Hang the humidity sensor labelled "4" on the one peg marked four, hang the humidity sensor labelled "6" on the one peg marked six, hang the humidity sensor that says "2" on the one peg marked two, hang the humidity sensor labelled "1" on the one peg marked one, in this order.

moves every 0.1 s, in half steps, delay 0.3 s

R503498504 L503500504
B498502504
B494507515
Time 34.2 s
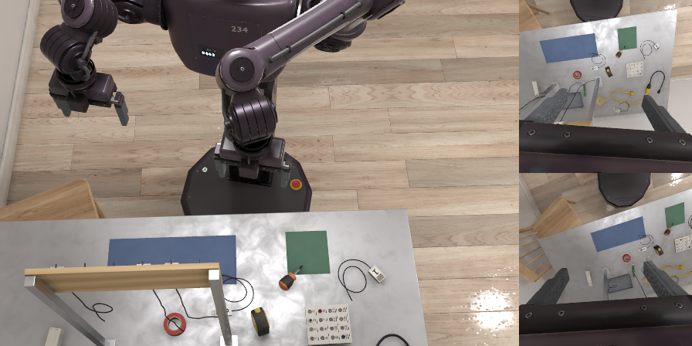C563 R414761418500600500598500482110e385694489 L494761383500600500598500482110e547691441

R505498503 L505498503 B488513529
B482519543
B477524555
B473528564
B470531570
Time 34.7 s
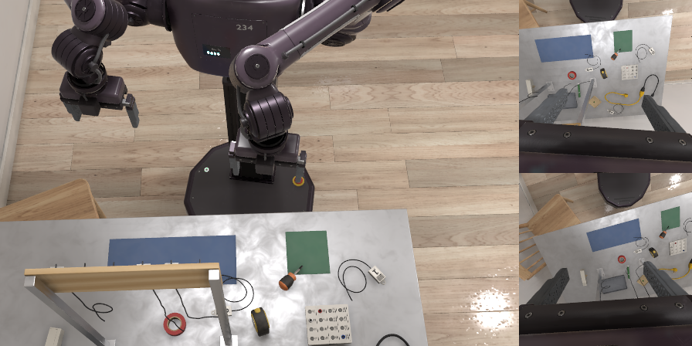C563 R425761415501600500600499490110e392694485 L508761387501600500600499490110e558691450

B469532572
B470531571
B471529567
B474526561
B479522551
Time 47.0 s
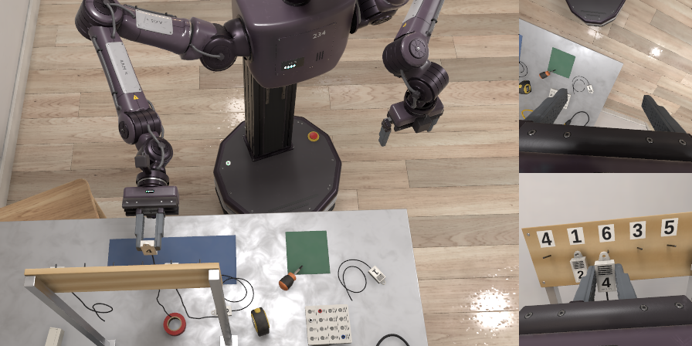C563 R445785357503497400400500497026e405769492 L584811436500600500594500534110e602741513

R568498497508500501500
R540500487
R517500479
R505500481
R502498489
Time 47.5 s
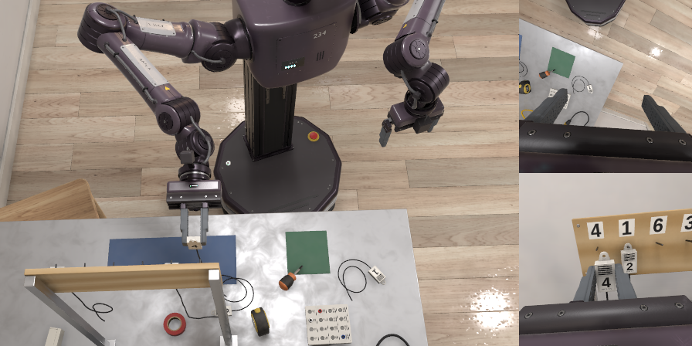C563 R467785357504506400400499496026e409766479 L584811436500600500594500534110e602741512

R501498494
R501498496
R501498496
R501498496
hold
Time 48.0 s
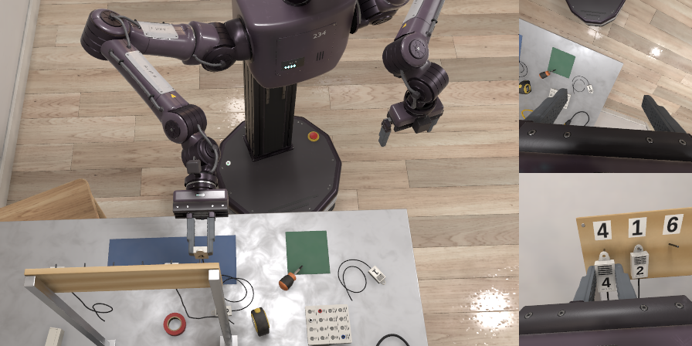C563 R468786352504506400400500496026e411766476 L584811436500600500594500534110e602741513

hold
hold
hold
hold
hold
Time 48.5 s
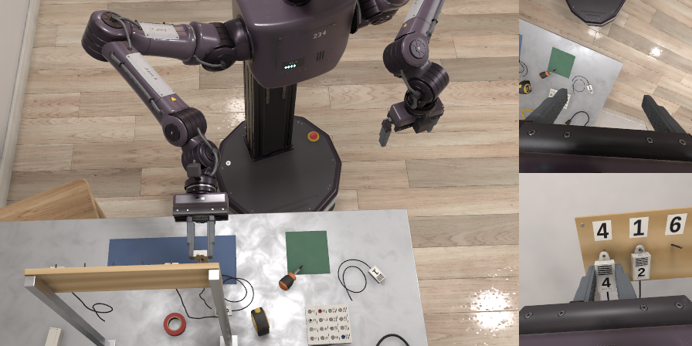C563 R468786351504506400400500496026e411765475 L584811436500600500594500534110e602741513

hold
hold
R502498500
R502498498
R501498496
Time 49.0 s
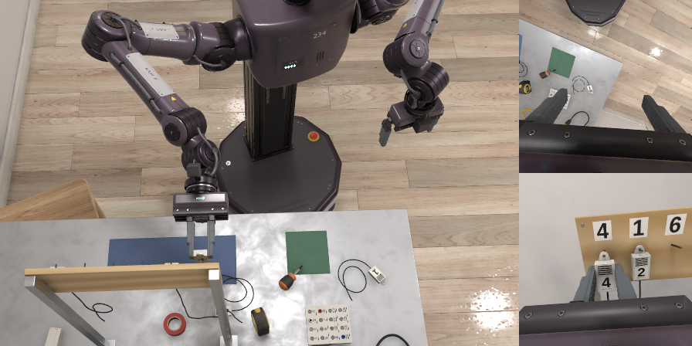C563 R468786351504506400400500496026e411765475 L584811436500600500594500534110e602741513

R503500493
R503500493
R501498494
R501498492496500501500
R500500490494500499500
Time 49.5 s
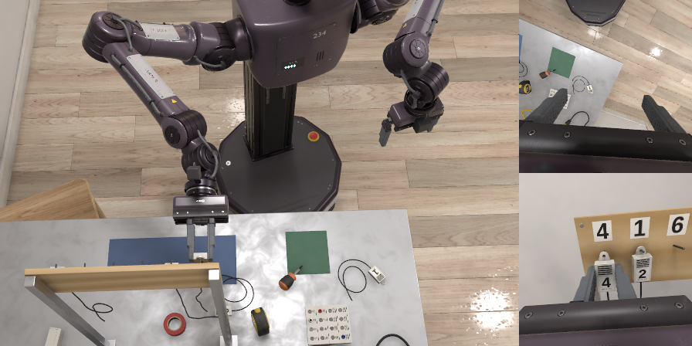C563 R468787349504506400400500496026e412765474 L584811436500600500594500534110e602741513

R502500488492500499500
R502500488492500499500
hold
hold
hold
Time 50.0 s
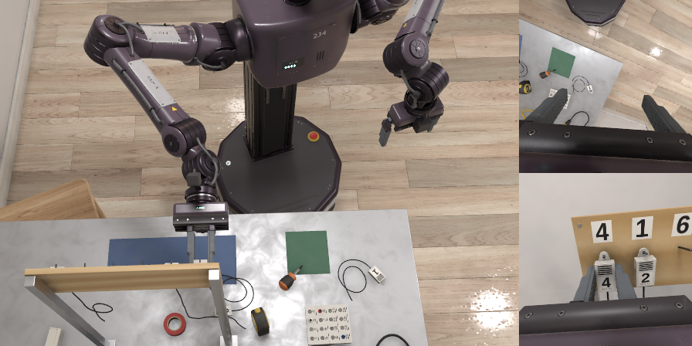C563 R468787345504501400400500496026e414765470 L584811436500600500594500534110e602741513

hold
R501498504
hold
hold
hold
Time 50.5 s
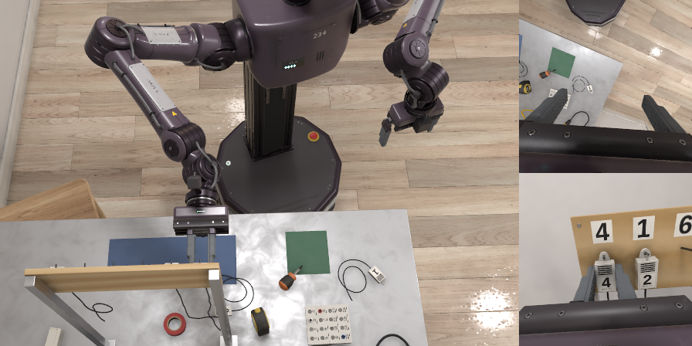C563 R468787345504500400400500496026e414765470 L584811436500600500594500534110e602741513

R501498504500500500519
hold
hold
hold
hold
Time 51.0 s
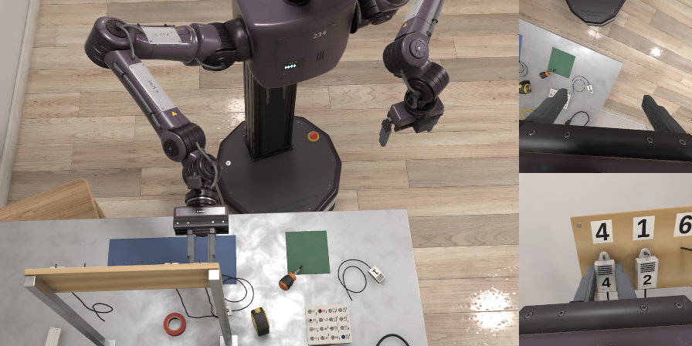C563 R468787345504500400400500496026e414765470 L584811436500600500594500534110e602741513

hold
hold
hold
R501496506
R501498518
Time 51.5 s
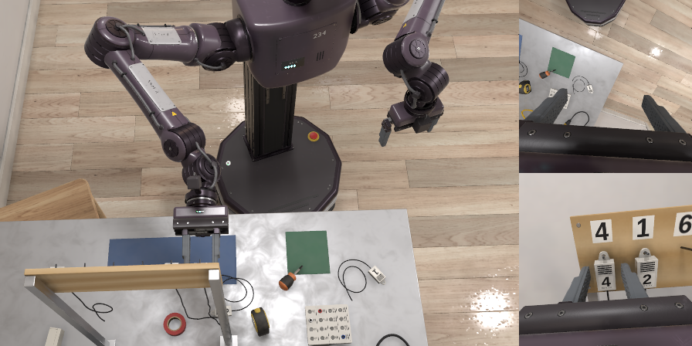C563 R468787345504500400400500496045e414765470 L584811436500600500594500534110e602741513

R502498534
R500492547
R498488551
R499490545
R499492531
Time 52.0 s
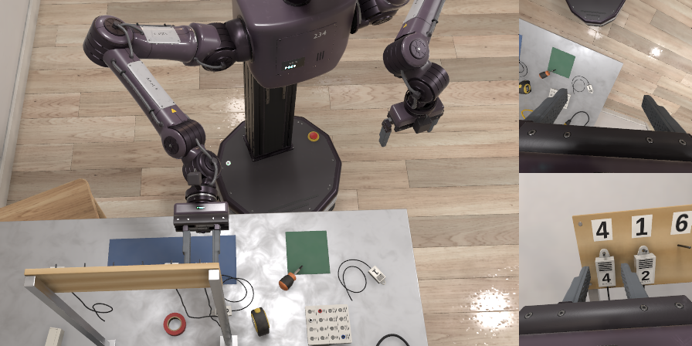C563 R468787349504500400400500496045e411767475 L584811436500600500594500534110e602741513

R500496514
hold
hold
R501496504
hold
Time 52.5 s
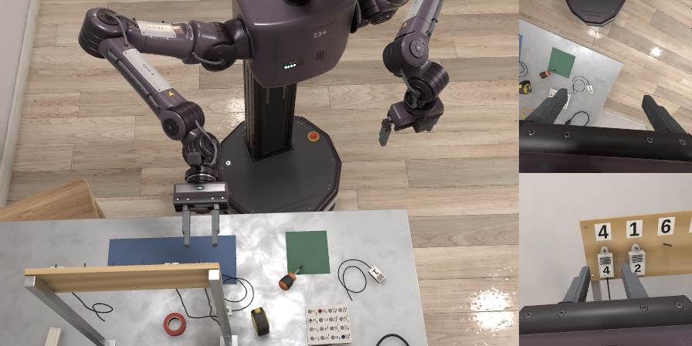C563 R468786357504500400400500496045e408768479 L584811436500600500594500534110e602741512

hold
R501496504
R499496504
hold
hold
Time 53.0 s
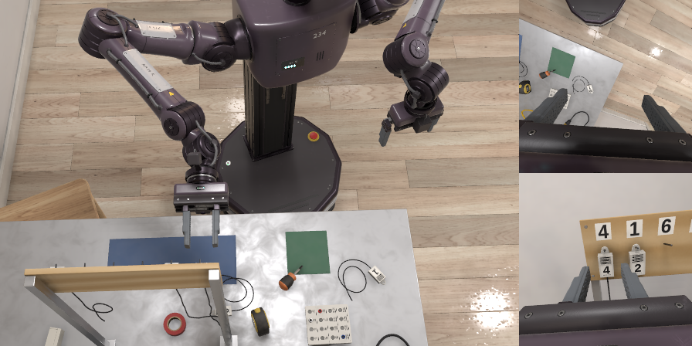C563 R467786357504500400400500496045e408768479 L584811436500600500594500534110e602741513

R499498504
R487498504
R470498503
R452498502
R433498501498500500500e489502534
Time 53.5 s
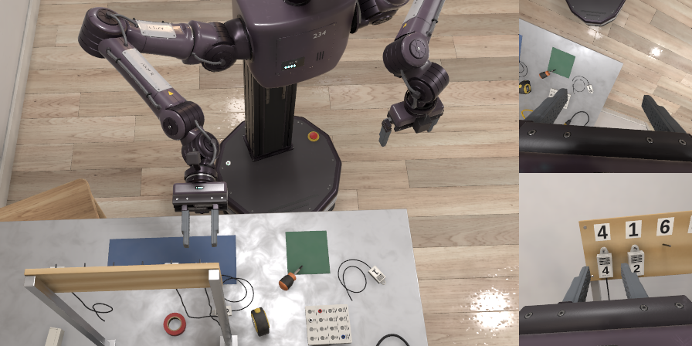C563 R466785357504500400400500496045e407768480 L584811436500600500594500534110e602741513

R419500501e495494541
R409500501498500500500e497494541
R405500499e498496535
R404500497496500501500e498498527
R402500498
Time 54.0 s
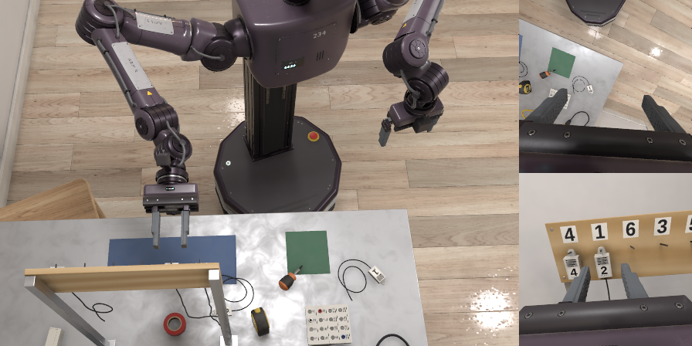C563 R447786356504499400400500496045e405768491 L584811436500600500594500534110e602741513

R403500500498502498500
R403500500498502498500
R405500499498500500500
R407500499496500501500
R412500496
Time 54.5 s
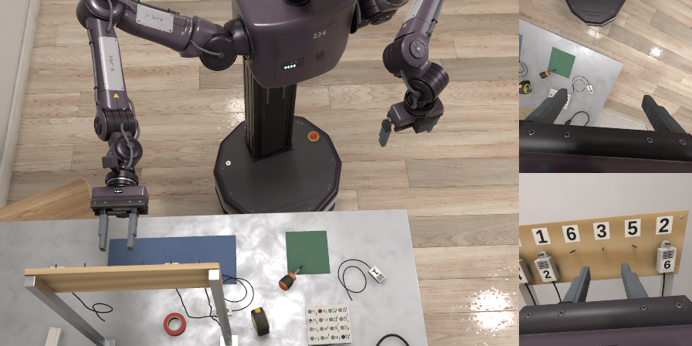C563 R419786355503497400400500497045e404768498 L584811436500600500594500534110e602741512

R433500487
R456498477
R479500471
R496498474
R503496481
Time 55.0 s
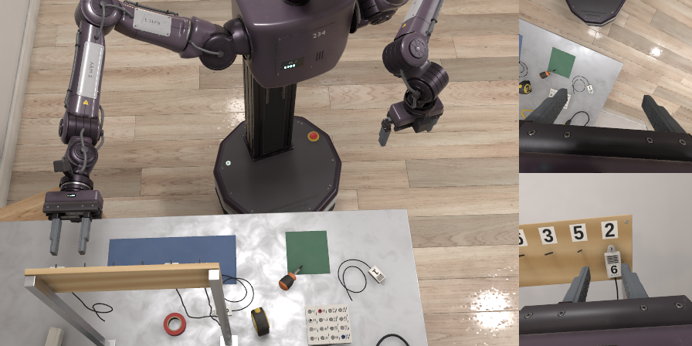C563 R398787352503495400400500497045e402772495 L584811436500600500594500534110e602741513

R502496488
hold
hold
hold
hold
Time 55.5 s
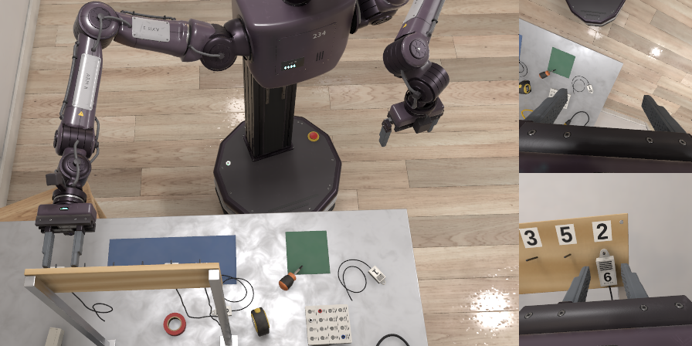C563 R398787346503495400400500497045e401775490 L584811436500600500594500534110e602741513

hold
hold
R502498502
R504498501
hold
R503498504
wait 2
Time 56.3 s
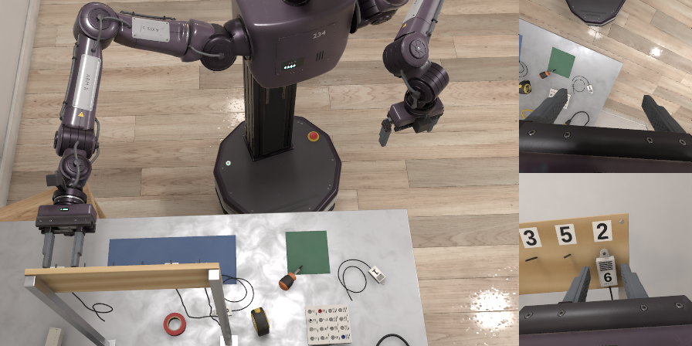C563 R398787346503495400400500497045e401775490 L584811436500600500594500534110e602741513

R500498500498500502500
R499498494499498504500
R501498492499498506500
R501496492499500506500
R501496494499500504500
R501496496499498504500
R500496498
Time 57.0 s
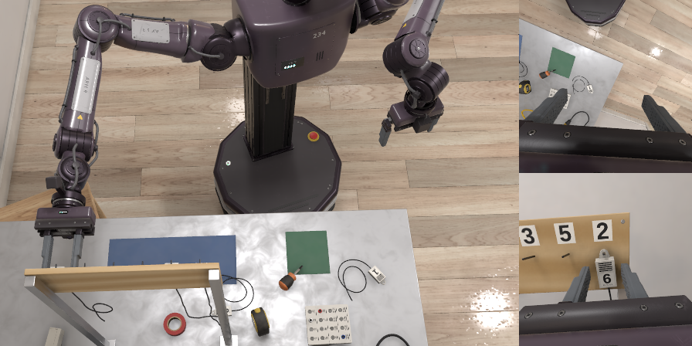C563 R398787344504495400400496496045e401777488 L584811436500600500594500534110e602741513

hold
hold
R503498506500500500460
R503498506500500500460
R503496504498500500460
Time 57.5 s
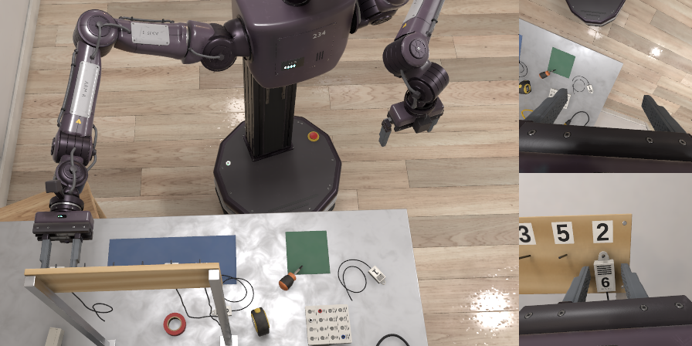C563 R397787342505494400400494495045e401777487 L584811436500600500594500534110e602741513

hold
hold
R501498504500500500466
hold
hold
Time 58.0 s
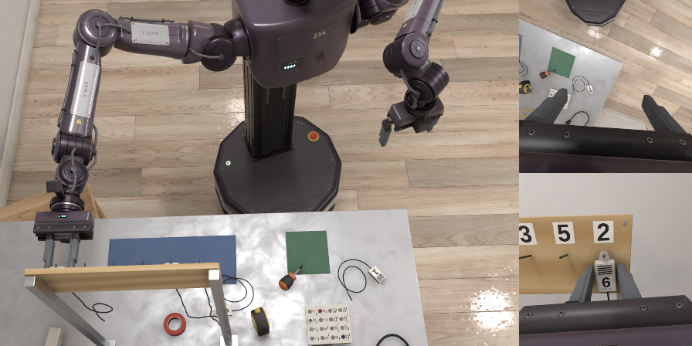C563 R398787342505494400400494495026e401778487 L584811436500600500594500534110e602741513

R501498506
R502496514
R502494524
R501494530
R500494536
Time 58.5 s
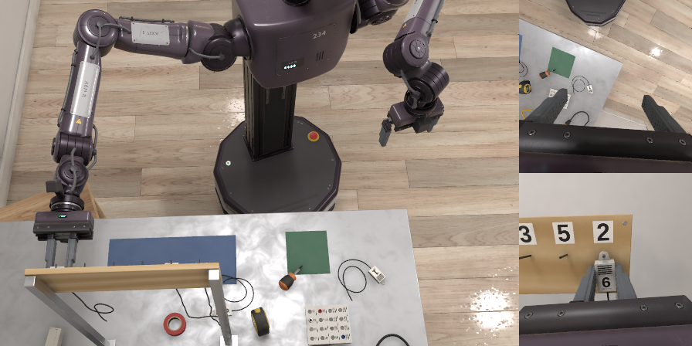C563 R398787343505494400400494495026e401777487 L584811436500600500594500534110e602741513

R502490548
R511488555502500500500
R544490547504500497500
R578494534506502497500
R598496518506502497500e516472512
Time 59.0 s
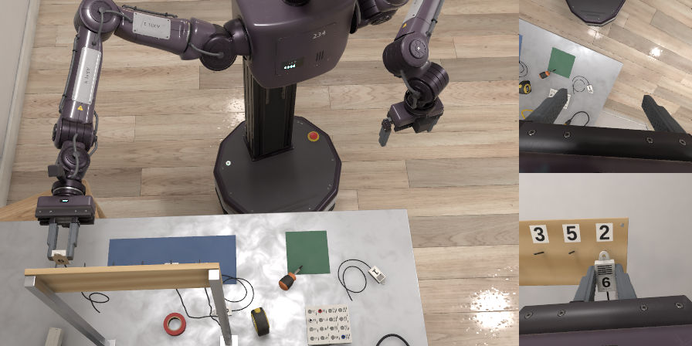C563 R398786354505495400400494495026e403771497 L584811436500600500594500534110e602741513

R605498511508500497500 L502500502
R605500509510500496500
R601498508508500497500
R590498504506500497500
R574500496506500497500
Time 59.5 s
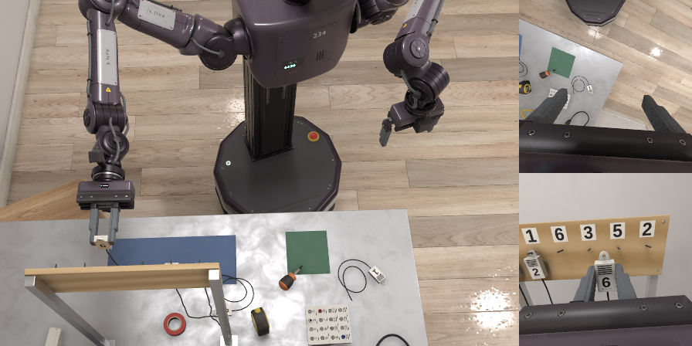C563 R423785358504501400400498496026e407764501 L584811436500600500594500534110e602741512

R546500482
R520502472
R506502475e501504467
R502500486
R501496494
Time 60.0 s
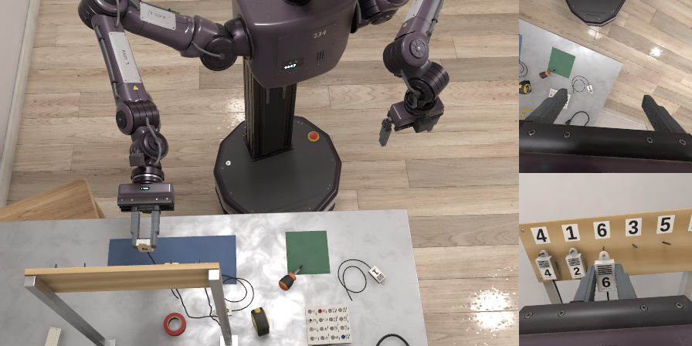C563 R440786354503505400400500497026e407765493 L584811436500600500594500534110e602741512

R504498497
R503498495
R501498494
hold
hold
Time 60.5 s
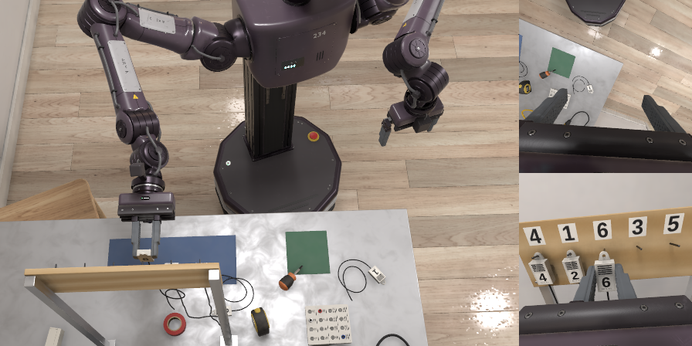C563 R440786351504504400400500496026e407765489 L584811436500600500594500534110e602741513

hold
hold
hold
hold
hold
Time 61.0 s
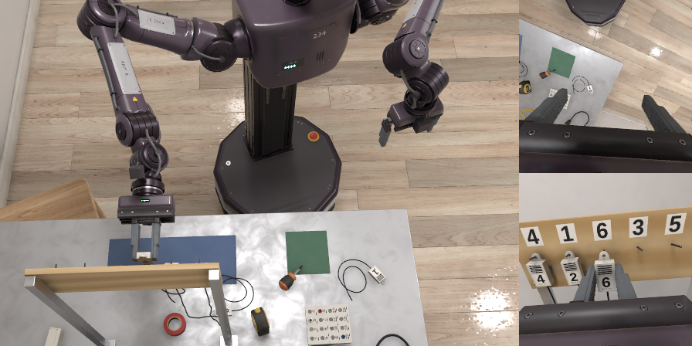C563 R440786350504505400400500496026e407765489 L584811436500600500594500534110e602741513

hold
hold
R502498502
R502498498
R501498496
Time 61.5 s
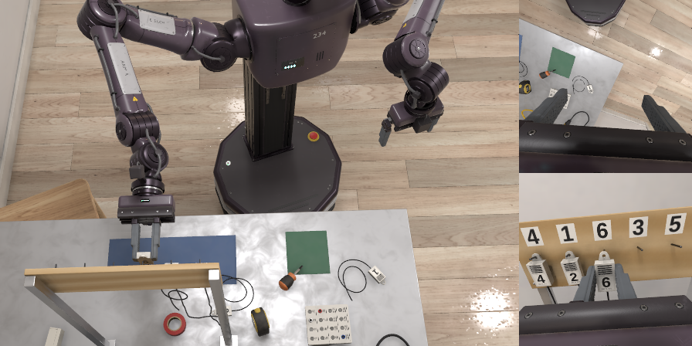C563 R440787350504505400400500496026e407765489 L584811436500600500594500534110e602741513

R501498496
R501498496
R503498493
R503498491498500500500
R502500489494500501500
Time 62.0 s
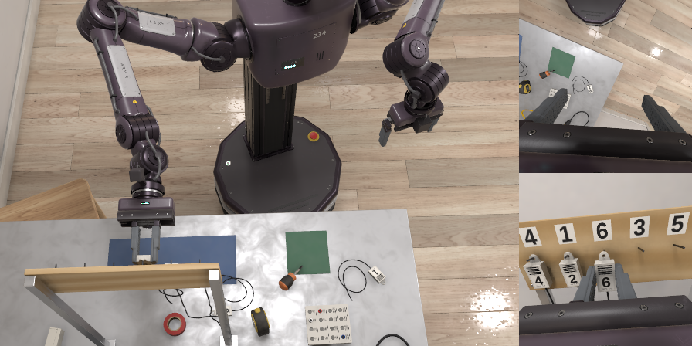C563 R440787348504505400400500496026e407766487 L584811436500600500594500534110e602741513

R502502488492500499500
R502500488494500499500
R501500494
R500500500498500500500
hold
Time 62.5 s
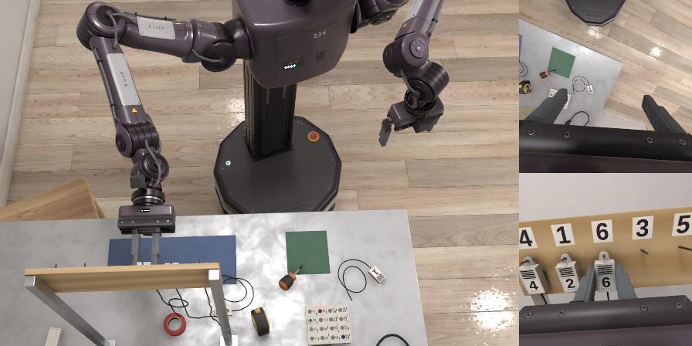C563 R440787344503500400400500497026e406769482 L584811436500600500594500534110e602741513

hold
hold
hold
hold
hold
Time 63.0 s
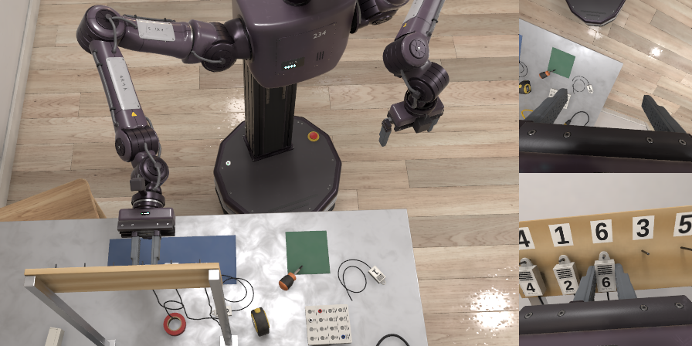C563 R440787343503499400400500497026e406769482 L584811436500600500594500534110e602741513

R503498506502500500519
hold
hold
hold
hold
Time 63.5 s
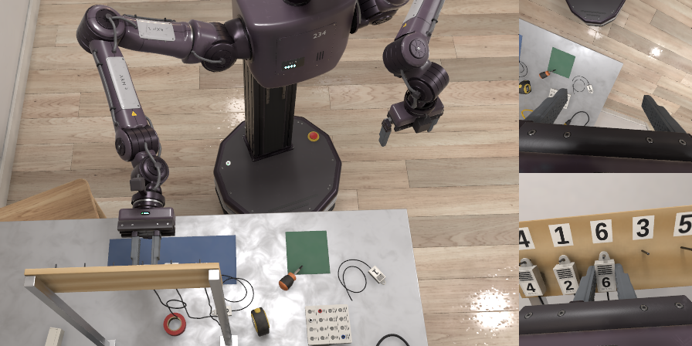C563 R440787344503500400400500497026e406769482 L584811436500600500594500534110e602741513

R501496504
R501496506
R499496518
R499496533
R500492547
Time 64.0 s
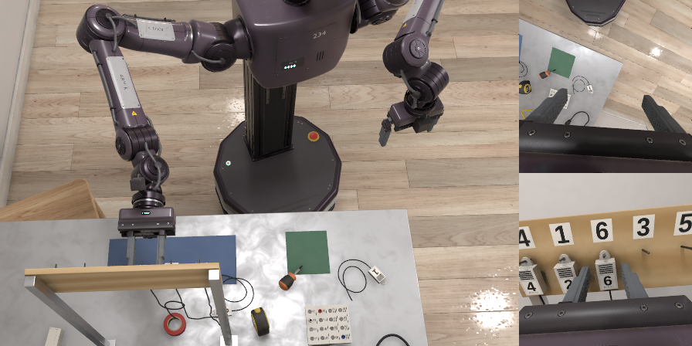C563 R440788344503500400400500497045e406769482 L584811436500600500594500534110e602741513

R500488553
R501486544
R501490530
R501496516
R499500506502500500500
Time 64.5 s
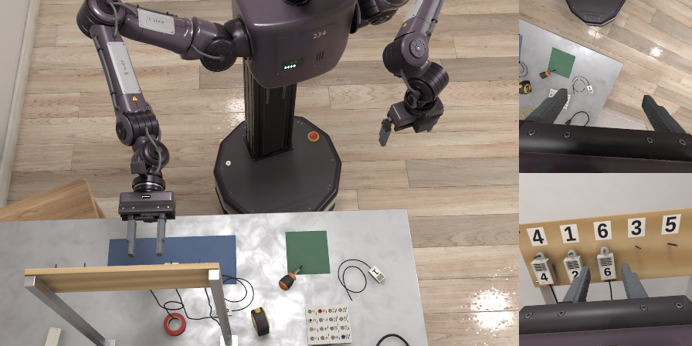C563 R440786355503500400400500497045e406765492 L584811436500600500594500534110e602741513

R500498502
hold
R505496505
R515498506498500500500
R529500503496500501500
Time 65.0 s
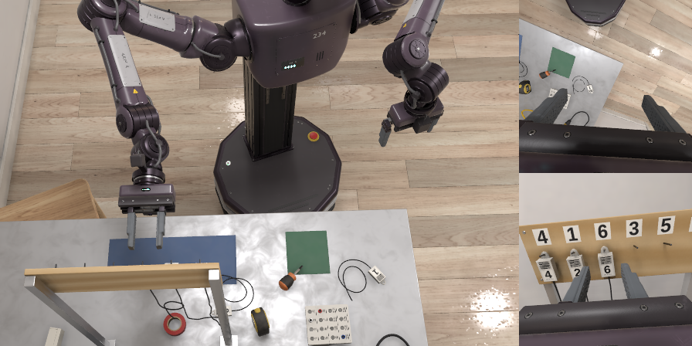C563 R439786356503501400400500497045e407765494 L584811436500600500594500534110e602741512

R547504502494500501500e501504471
R559504501492498501500e502508461
R553504487494500501500e498514452
R539502475496500499500e500520447
R520500474
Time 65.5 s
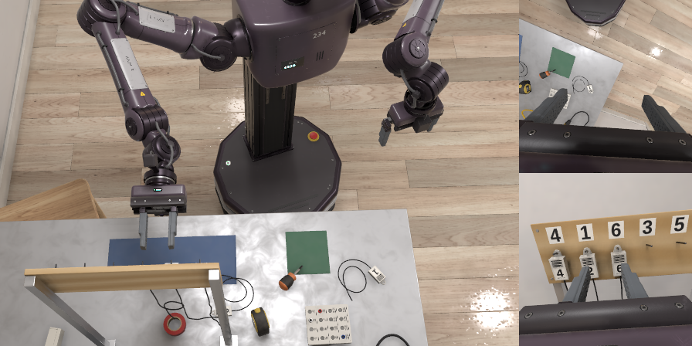C563 R449786356504497400400499496045e407765490 L584811436500600500594500534110e602741513

R507498479498500500500
R501496484
R500496490
R502496498
R502498502
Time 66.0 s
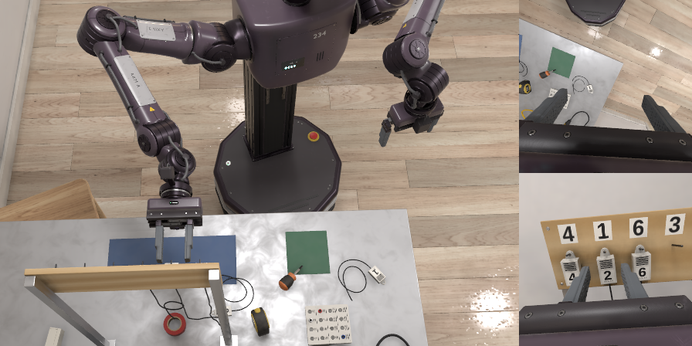C563 R454787349503495400400500497045e407769480 L584811436500600500594500534110e602741513

hold
hold
R501498496500500502500
R500498490499498506500
R500500488499498506500
R500500490499500506500
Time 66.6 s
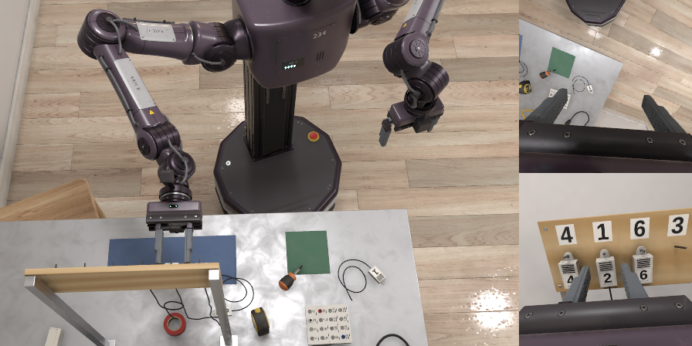C563 R454787347504495400400499496045e407769479 L584811436500600500594500534110e602741513

R501498496
hold
hold
R501496506500500500460
R501498504500500500460
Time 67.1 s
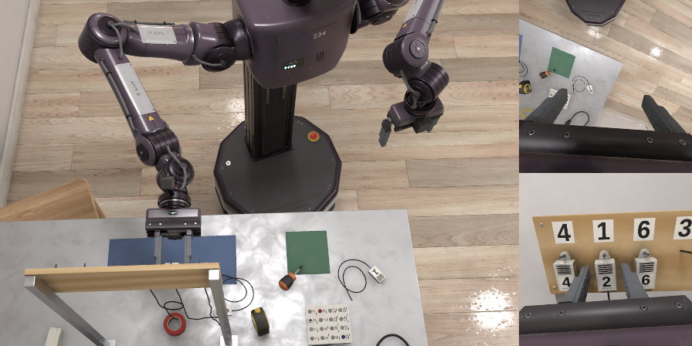C563 R454787344504495400400495496045e408769477 L584811436500600500594500534110e602741513

R501498504500500500460
hold
R503498504500500500471
hold
R501496506
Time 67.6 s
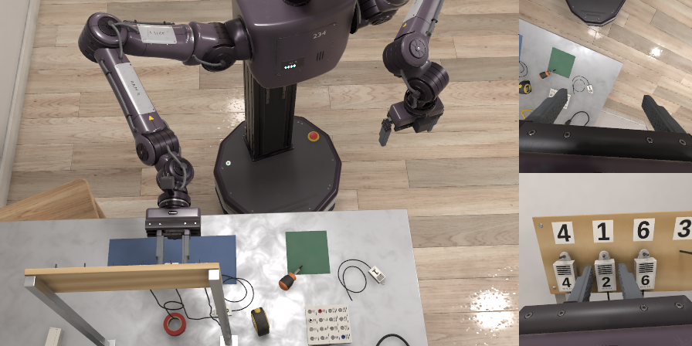C563 R454787344504495400400495496027e408769477 L584811436500600500594500534110e602741513

R500496514
R500494524
R499492531
R500492536
R496490549
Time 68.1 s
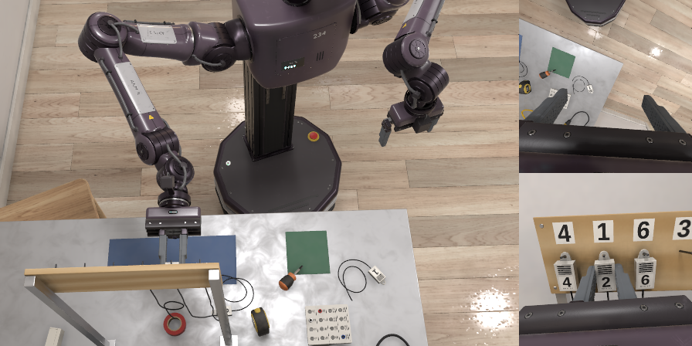C563 R454787346504495400400495496026e408769479 L584811436500600500594500534110e602741513

R485490557
R453490548502500500500
R422494531504500499500e503482558
R401496512506500497500e505486546
R393498501506500497500
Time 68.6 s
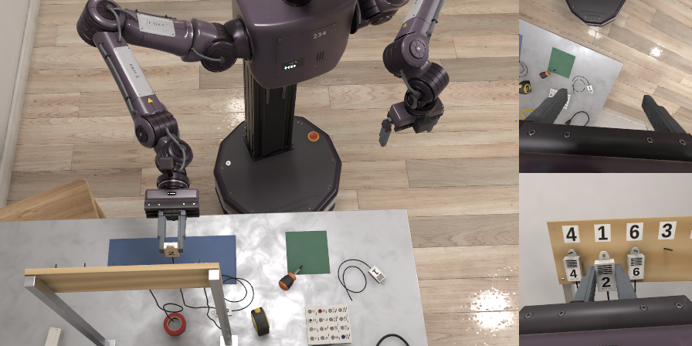C563 R451785357505495400400495496026e406766492 L584811436500600500594500534110e602741513

R392498497506502497500
R394498499506502497500
R395496501506502497500
R397496501506500499500
R410498494506500499500
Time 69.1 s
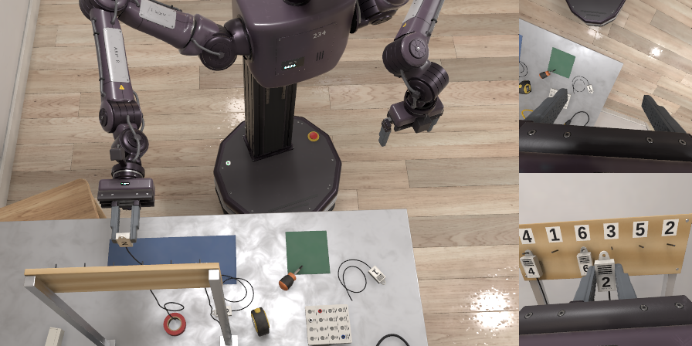C563 R423785359504500400400498496026e407764502 L584811436500600500594500534110e601741512

R427500486
R459504472502502500500
R486504466
R502502473
R504500487
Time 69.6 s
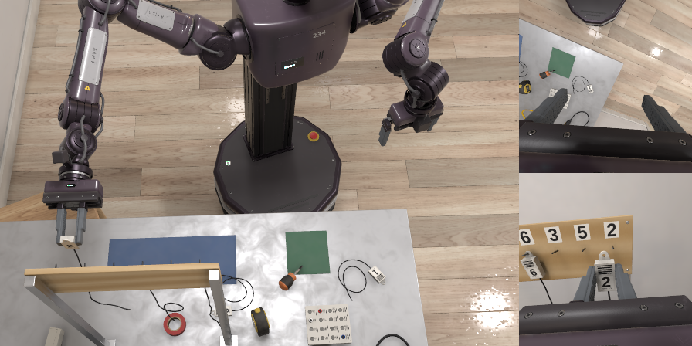C563 R398785356504505400400500496026e405768499 L584811436500600500594500534110e602741512

R503496493
R501496496
R501498494
R503500493
hold
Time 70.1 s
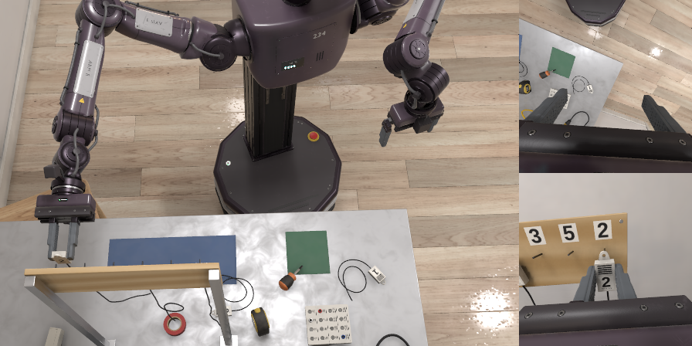C563 R398786350503505400400500497026e404770494 L584811436500600500594500534110e602741513

hold
hold
hold
hold
hold
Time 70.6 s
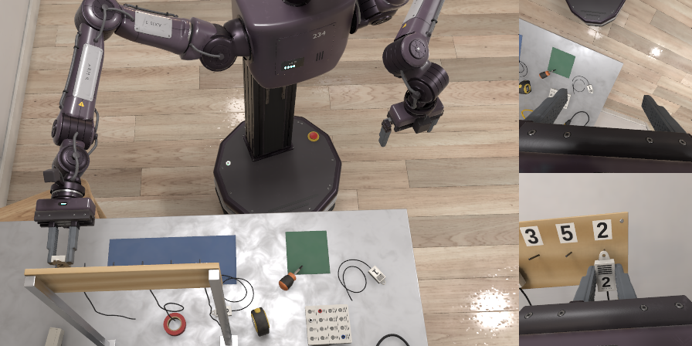C563 R398787348503505400400500497026e404770493 L584811436500600500594500534110e602741513

hold
hold
hold
R502496500500498498500
R502496498
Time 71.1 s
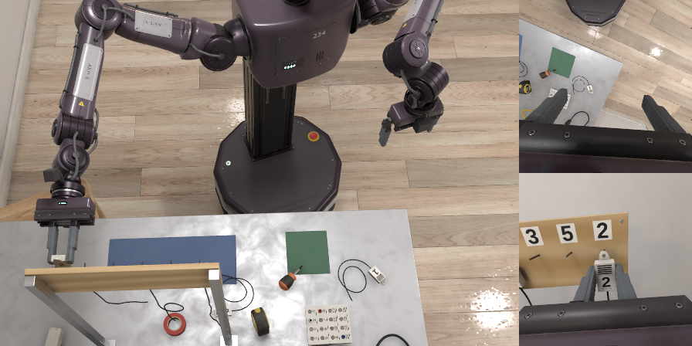C563 R398787348503505400400500497026e404770493 L584811436500600500594500534110e602741513

R501498496
R501498496
R501498496
R501498496
R501500494498500500500
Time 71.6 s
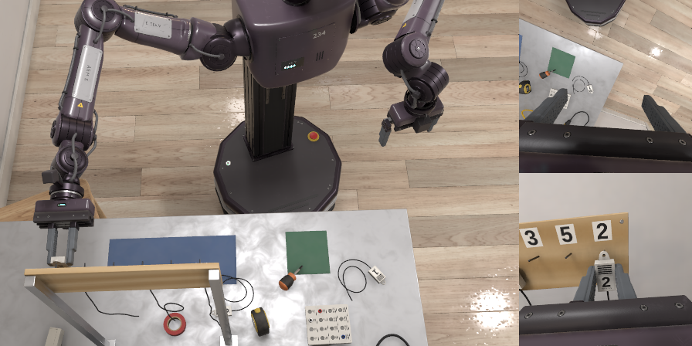C563 R398787347504505400400501496026e403771491 L584811436500600500594500534110e602741513

R502500489494500501500
R504500485492500499500
R502500488494500499500
R501498496496500501500
R502496502
